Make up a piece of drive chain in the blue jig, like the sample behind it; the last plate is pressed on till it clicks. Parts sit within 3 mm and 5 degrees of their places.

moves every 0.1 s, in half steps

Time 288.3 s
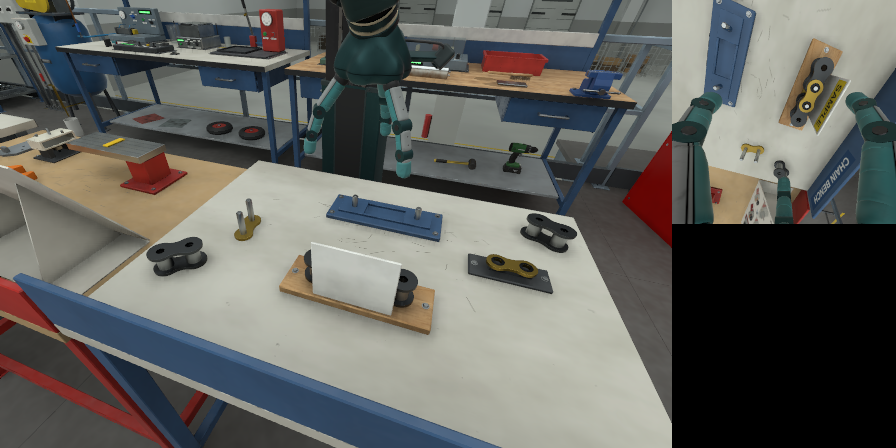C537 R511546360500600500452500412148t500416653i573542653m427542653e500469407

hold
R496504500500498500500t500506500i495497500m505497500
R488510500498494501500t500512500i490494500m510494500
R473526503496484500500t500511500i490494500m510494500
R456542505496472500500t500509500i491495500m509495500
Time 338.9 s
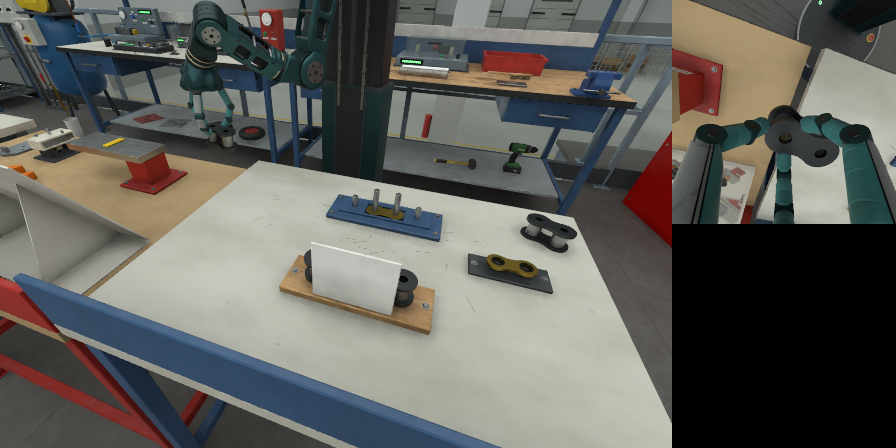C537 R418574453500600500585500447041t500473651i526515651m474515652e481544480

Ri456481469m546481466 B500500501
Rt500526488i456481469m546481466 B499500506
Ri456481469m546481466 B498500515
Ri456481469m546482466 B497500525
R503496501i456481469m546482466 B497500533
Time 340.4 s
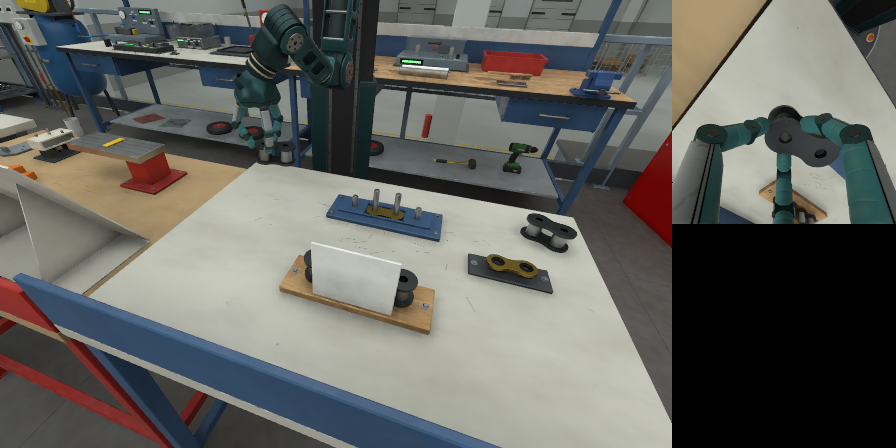C537 R460574424500600500600500497041t500473651i526515651m474515652e500544479

Ri456482469m546482466 B490499588
Ri456482469m546482466 B490499588
Ri456482469m546482466 B491499588
Rt500524489i456482469m546483466 B491499587
Ri456482468m546483466 B491499585
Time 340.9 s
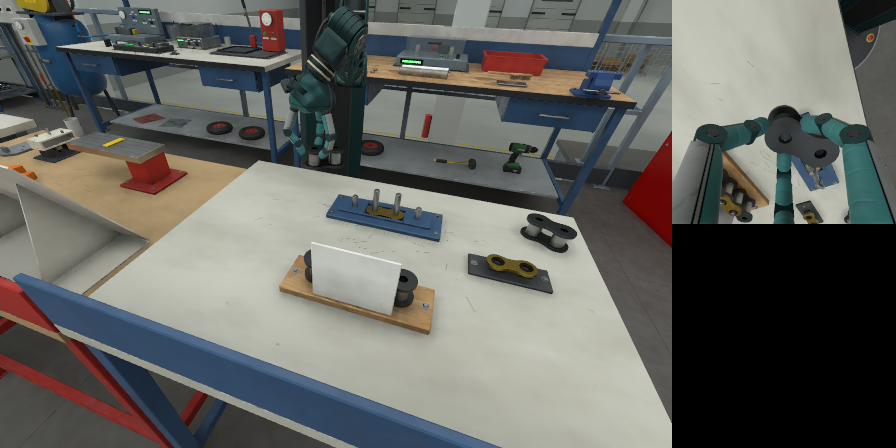C537 R491574419500600500596500528041t500473651i526515651m474515652e511544483

Ri456482469m546483467 B491499582
Ri456482469m546483467 B491499578
R499496503i456482469m546483467 B492499572
Ri456482469m546483467 B493499567
Ri456482469m546483467 B494499561
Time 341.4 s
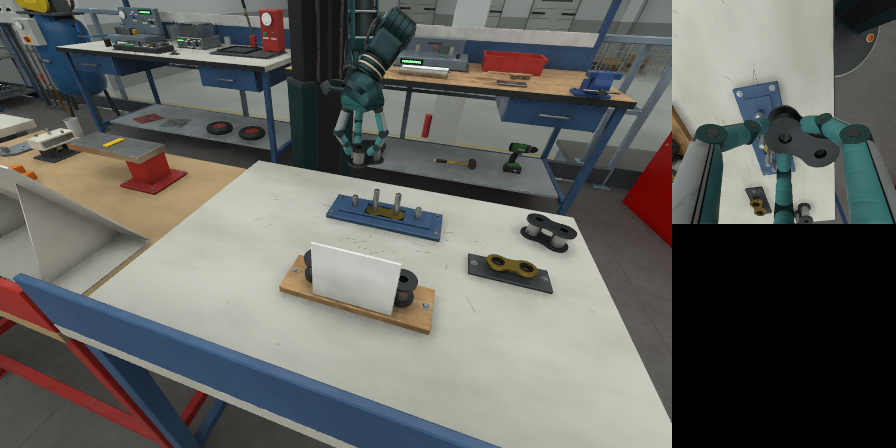C537 R517574422500600500585500552041t500473651i526515651m474515652e520544490

Ri456482469m546483467 B494499555
Rt500524490i455482469m546483467 B495499547
R498496501i455482469m546483467 B495500540
Ri455482469m546483467 B496500532
R497496499i456483469m546483467 B497500524
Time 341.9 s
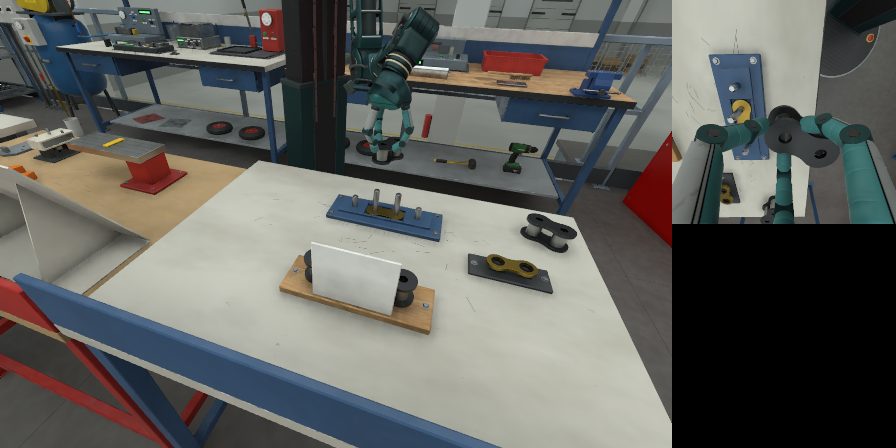C537 R530574427500600500577500564041t500473652i526515651m474515652e524544495

Ri456483469m547483467 B499500516
Ri455483469m547483467 B500500507
Ri455482469m547484467 B506500506
Ri455483469m547484467 B517500510
Rt500523489i456483469m547484466 B531500518
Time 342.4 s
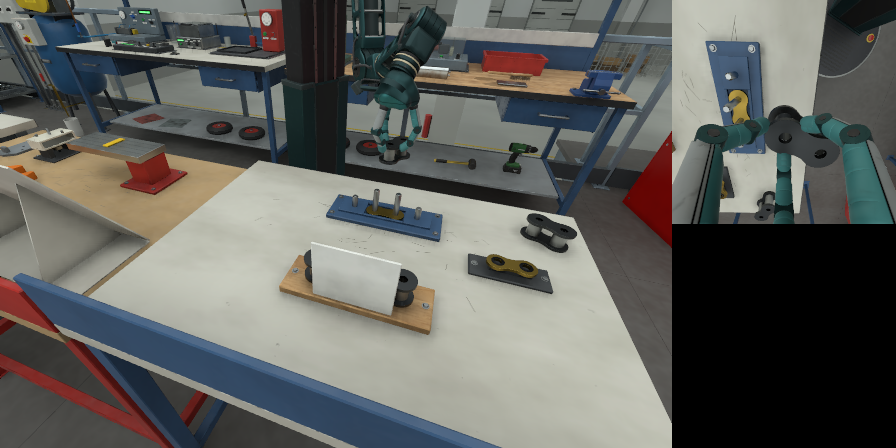C537 R535573426500600500574500567041t500473652i526515651m474515652e527544494

Ri456483469m547484466 B544501527
Ri455483469m547484466 B554501534
Rt500523490i455483469m547484467 B561502538
R504498500i455483469m547484467 B565502539
Ri455483469m547484467 B566503540
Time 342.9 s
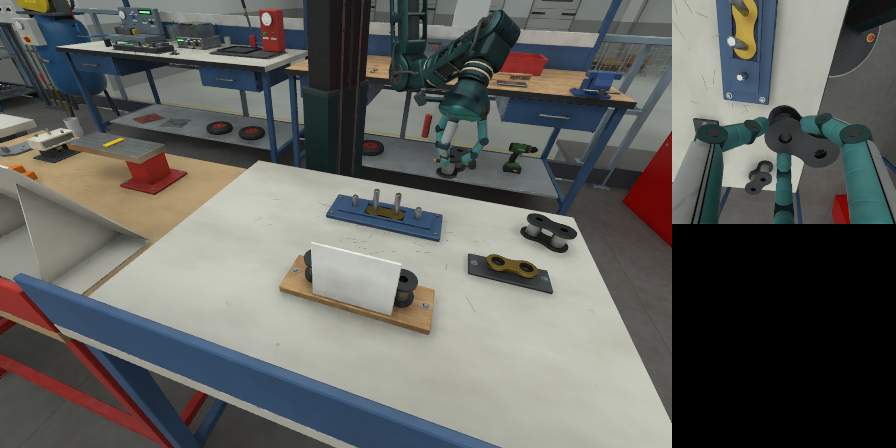C537 R570574409500600500566500575041t500473652i526515651m474515652e550544478

Ri455483469m547484467 B564502538
Ri455483469m547484467 B560502535
Ri455483469m547484467 B552502530
Ri455483469m547484467 B541501525
Ri455483469m547484467 B528501515
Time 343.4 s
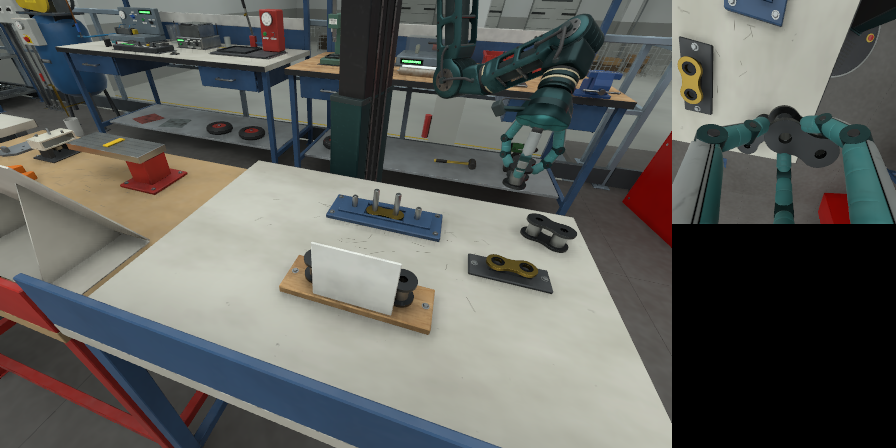C537 R603574399499600500557500582041t500473652i526515651m474515652e577544464

R490492504i455483469m547484467 B514501507
Ri455483469m547484467
Ri455483469m547485467
R495494503i455483469m547485467
Ri455483469m547484467
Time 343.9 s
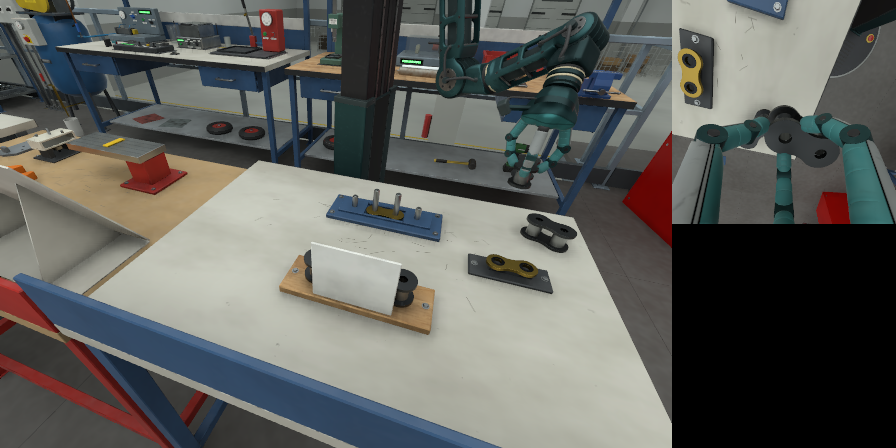C537 R604573399500600500557500582041t500473652i526515651m474515652e580544463

Rt500522490i455483469m547484466
Ri455483469m547485467
Ri455483469m547485467
Ri455483469m547485467
Ri455483469m547485467
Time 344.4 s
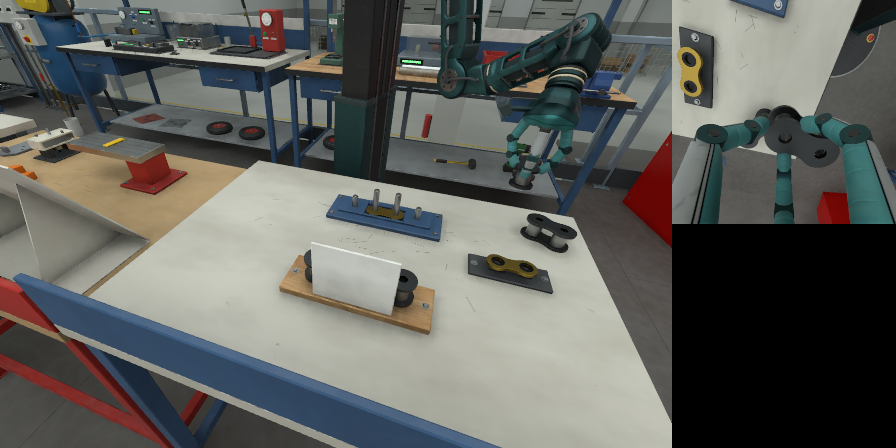C537 R604574399500600500557500582041t500473652i526515651m474515652e580544463

Rt500522491i455483469m547485467
R498496501i455484469m547485467 B500500500
R488496500502504499500i455484469m547485467
R472496501502510499500i455484468m547485466
R450496503502520499500i455484468m547484466
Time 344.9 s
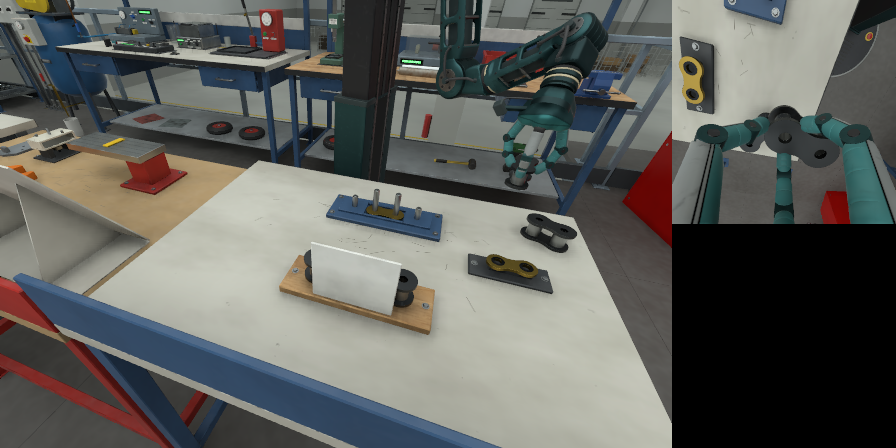C537 R601574399500600500561500580041t500473652i526515651m474515652e579544463

R429496505502528499500i455484469m547485467
R412496507502534499500i455484469m547485467
R402496506500538500500i455484470m547485467
R398498508501540502500i455484470m547485467
R398496508503540501500i455484469m547485466
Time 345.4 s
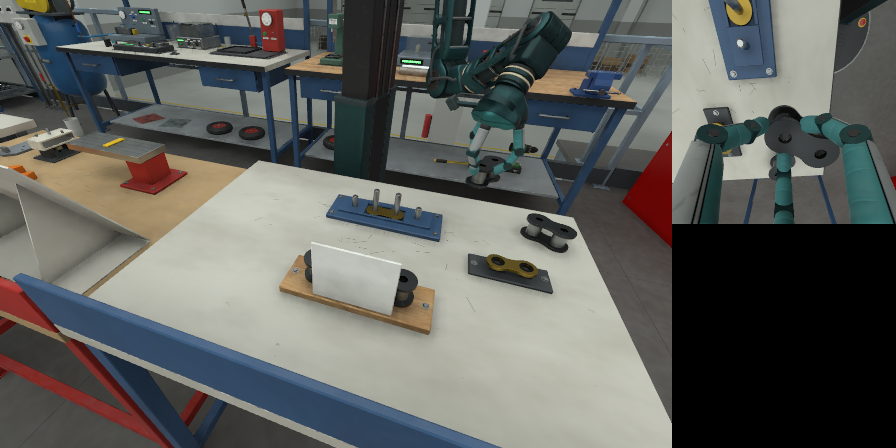C537 R577574400501600501583499556041t500473652i526515651m474515652e574545466

R398496508502540499500i455484469m547485466
R400496507500540500500i455484470m547485467
R401496509500540500500i455485469m547485467
R402494510502540499500i455485469m547485467
R399494510502540499500i455485469m547485467
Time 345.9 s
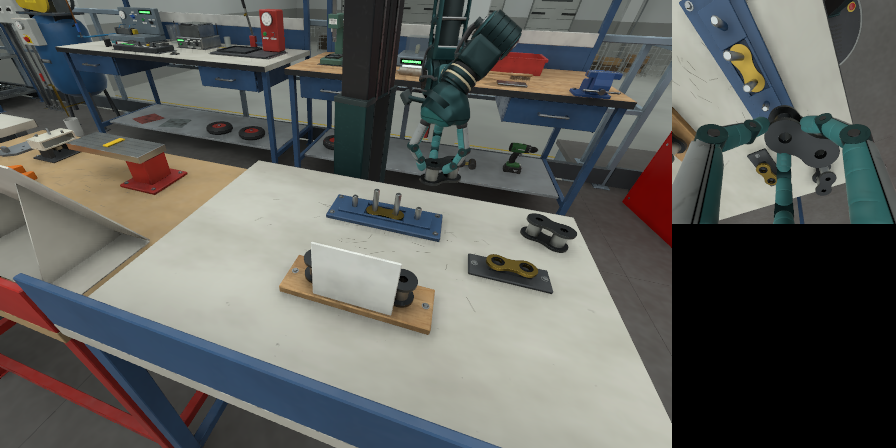C537 R551573402502600501597497524041t500473652i526515651m474515652e569545466

R399496510502540499500i455485469m547485467
R399496512500540500500i455485469m547485467
R399496512500540500500i455485469m547485467
R402496513502538499500i455485469m547485467
R410498512501538497500i455485469m547485467
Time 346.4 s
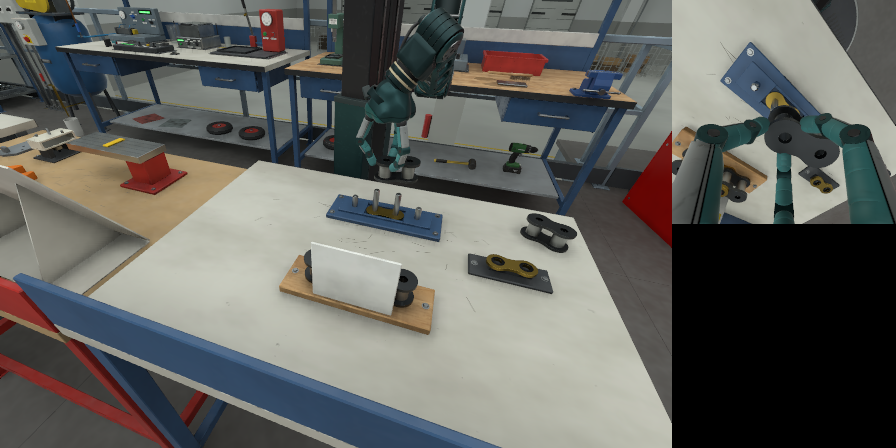C537 R526574405504600501599496489041t500472652i526515651m474515652e563543460

R421498510499536498500i455485469m547485467
R433502510499532498500i455485469m547485467
R449510509499524498500i455485469m547485467
R465518508499518498500i454485469m547485468
R482518505i454485469m547485468
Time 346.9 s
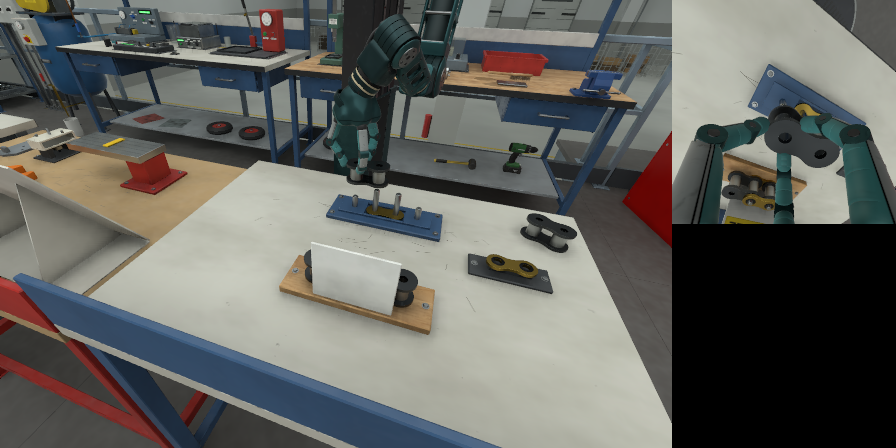C537 R512577407506600499594494466041t500472652i526515651m474515652e556542456

R494514502i454485469m547485467
Ri454485469m547485467
Ri455485469m547485467
Rt501522491i455485470m547485468
R501496502499500498500i454485469m547485467
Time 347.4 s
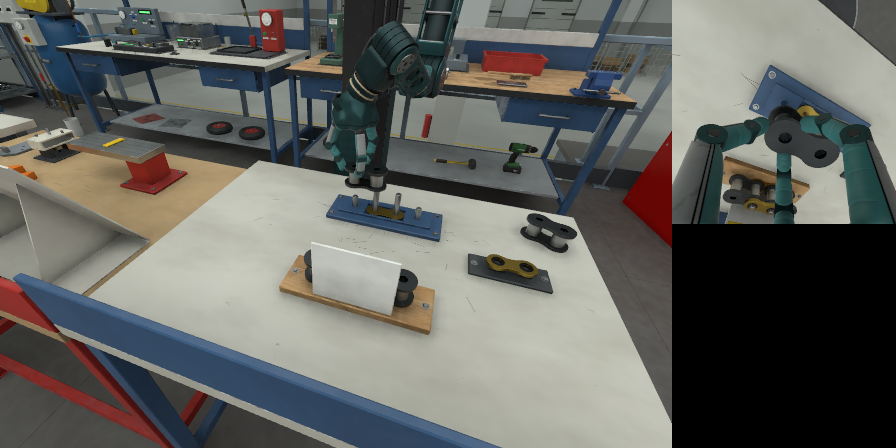C537 R511579407505600499594495466041t500472652i526515651m474515652e556542456

Ri454485469m547485467
Ri454485469m547485467
R503496501i454486469m547485467
R507496503500500504500t501522491i454486470m547485468
R509496504502500506500i454486469m547485467
R508500502i454486469m547485467
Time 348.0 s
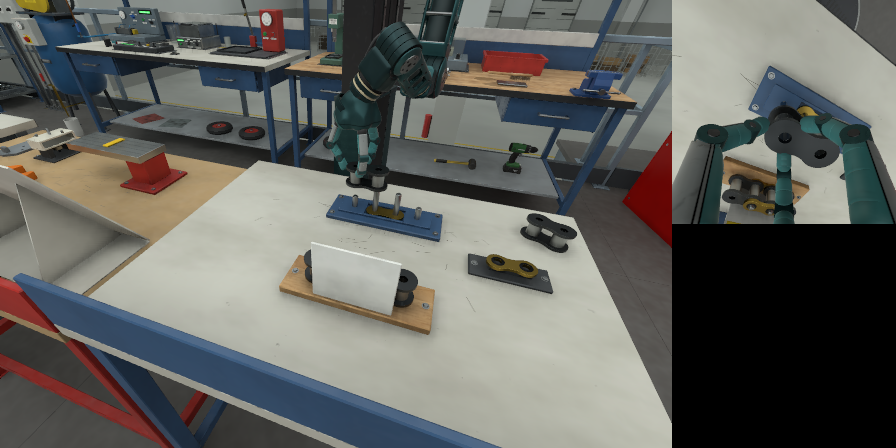C537 R512579408503600499594497466041t500472652i526515651m474515652e557542457

R503504501i454486469m547485467
R500508500i454486469m547485467
R500512500i454486469m547485467
R501520502i454486469m546485467
R501526502t501521491i454486469m546485468
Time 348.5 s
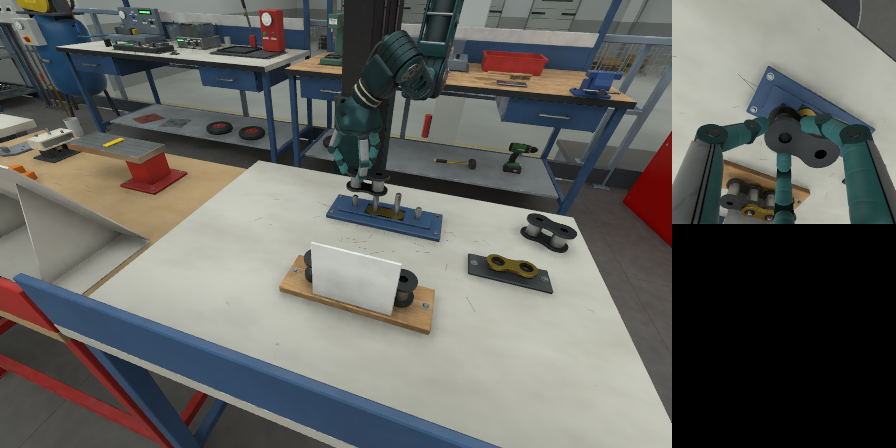C537 R513582408503600499594497466041t500472652i526515651m474515652e558543458

R501532502t501521491i454486469m546485468
R500532500t501521491i454486469m547484468
R500534500t501521491i454486469m547484468
R500530500t501521491i454486469m547484468
R501526502t501521491i454486469m546485468
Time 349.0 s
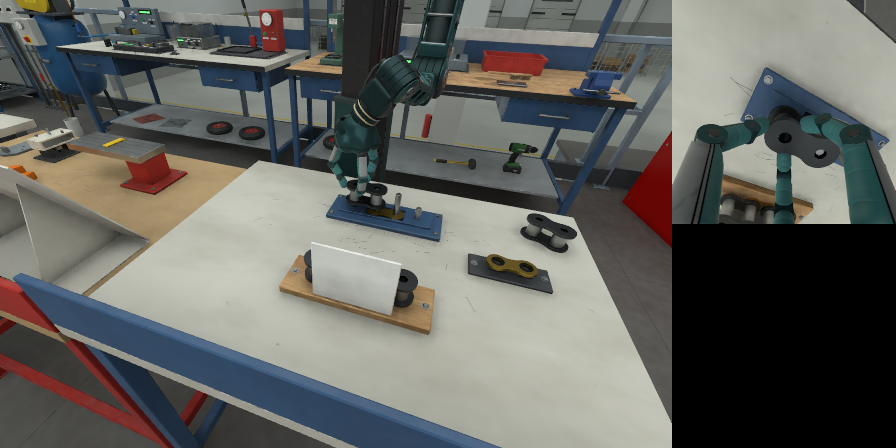C537 R513592408503600499594497466041t500472652i526515651m474515652e559543460

R501518502t501521491i454486469m547485468
R501512502t501521491i454486469m547484468
R500504500t501521491i454486469m547484468
R500500500t501521491i454486469m547484468
Rt501521491i454487470m546484468
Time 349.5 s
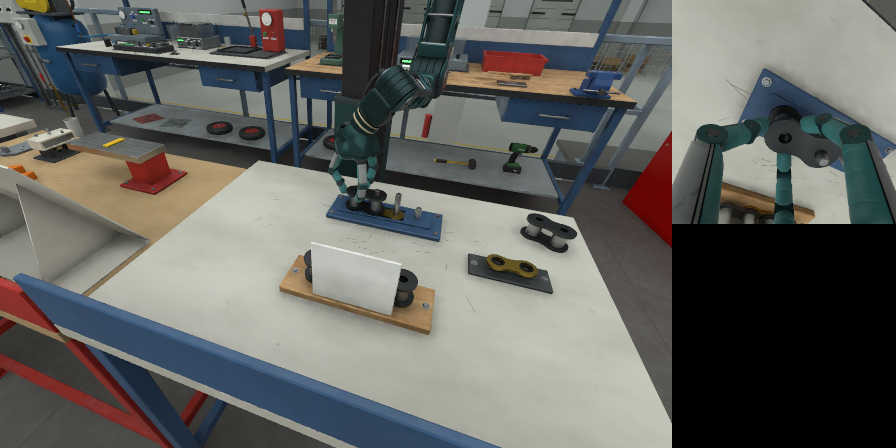C537 R513595408503600499594497466041t500472652i526515651m475515652e559543460

Rt501521491i454487470m547484468
Ri454487469m547484467
R500500500500500500500t501514495i466488482m534486481
Rt500503499i491498498m509497498
R500498500t500499500i501500500m499500500
R500498500t500499500
R500494500t500498500i501501500m499501500
